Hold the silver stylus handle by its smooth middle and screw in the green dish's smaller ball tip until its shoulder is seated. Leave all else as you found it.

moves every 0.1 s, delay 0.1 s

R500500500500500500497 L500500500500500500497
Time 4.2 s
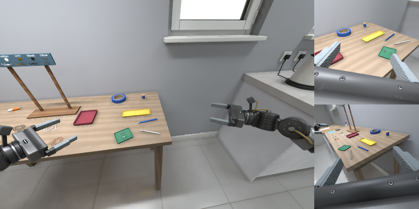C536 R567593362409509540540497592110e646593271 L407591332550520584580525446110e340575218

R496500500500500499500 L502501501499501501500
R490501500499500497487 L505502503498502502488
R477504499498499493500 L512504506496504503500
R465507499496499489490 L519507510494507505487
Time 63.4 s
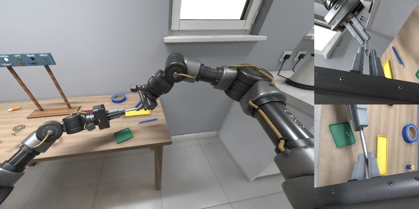C536 R473592367443578525466450580009e571542336 L459592361592500539504600492013e370606276

hold
hold
hold
hold
L500499500504500501500
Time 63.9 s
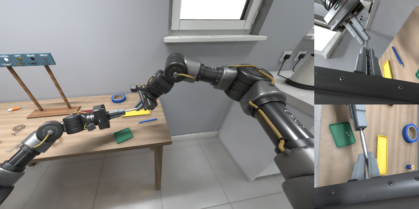C536 R473592367443579525466450580009e571542336 L459593361592500539503600492005e371606276

L500499500522500509500e495493499
L500500500542500518500
L500500499554499523500
L500500499556499524500
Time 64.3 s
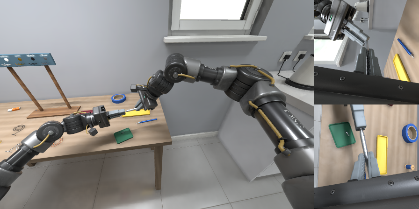C536 R473593367443578525466450580009e571542336 L459593361592500539488595529005e369604276

L500499499557500524500
L500499500558500525500e492486501
L500500500558500525500
L500500500557500524500
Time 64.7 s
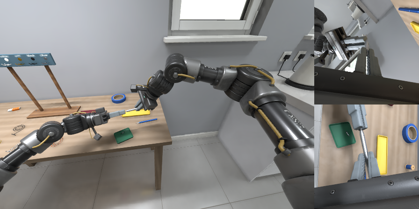C536 R473592367443578525466450580009e571542336 L459593361592500539465541584005e366600276

L500500499557500524500
L500500499557500524500
L500500500557499525500e494487501
L500500500557500525500
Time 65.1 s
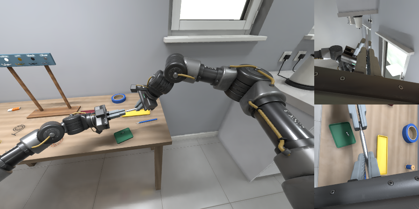C536 R473593367443578525466450580009e571542336 L459593361592499539464460585005e364596277

L500500500558500525500
L500500500557500524500
L500500500557499524500
L500500500557499524500e496487502
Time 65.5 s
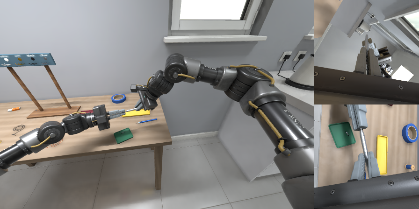C536 R473593367443578525466450580009e571543336 L459593361592500539488405529005e363591277

L500500500558500524500
L500500500557500524500
L500500500557499524500
L500500500558499525500
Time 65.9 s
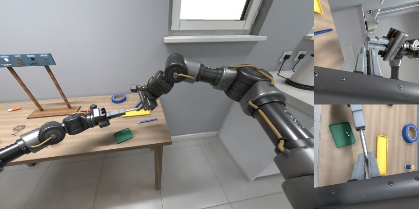C536 R473593367443578525466450580009e571543336 L459593361592499539518413454005e361587278

L500500500557500524500
L500500500557500525500
L500500500557499524500e498487503
L500499500557499524500
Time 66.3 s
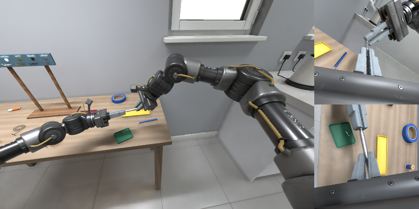C536 R473593367443578525466450580009e571543336 L459593361592500539538479410005e361583279

L500499499557500524500
L500499500558500525500
L500500500558500524500
L500500500554500523510
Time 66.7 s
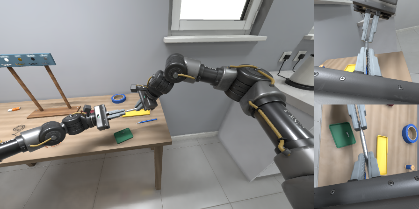C536 R473593367443578525466450580009e571543336 L459593361592500539532558425005e360579280

L500500500536500515508
L500500499516500507500
hold
hold
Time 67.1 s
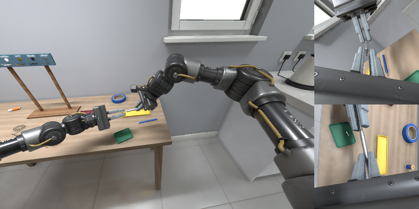C536 R473593367443579525466450580009e571543336 L459593361592500538518588456013e360577281

hold
L501499500478500491500
L501499500457500482500e500504499
L501500500444500476500
L500500500443500476500
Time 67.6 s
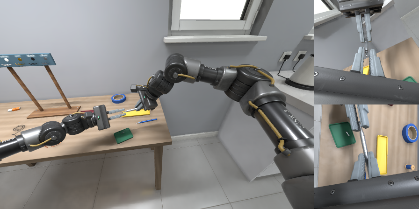C536 R473593367443578525466450580009e571543336 L459593361592500539527571435013e360577281

L500500500442500476500
L500500500443500476500
L500500500442500475500
L500500500443500475500
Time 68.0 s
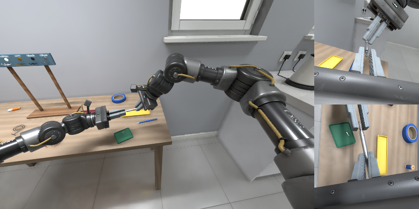C536 R473592367443578525466450580009e571542336 L459593361592500539539496408013e360581280

L500499500443500476500e501508498
L501500500442501476500
L501500500442501476500
L500500500442500476500
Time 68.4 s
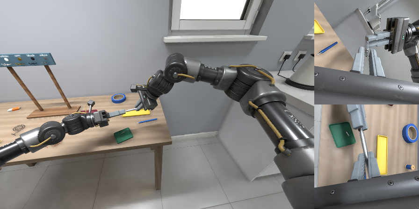C536 R473592367443578525466450580009e571542336 L459592361592500539525423441013e361585279

L500500500443500476500
L500500499443500476500e502509497
L500500499442500476500
L500499500443500476500
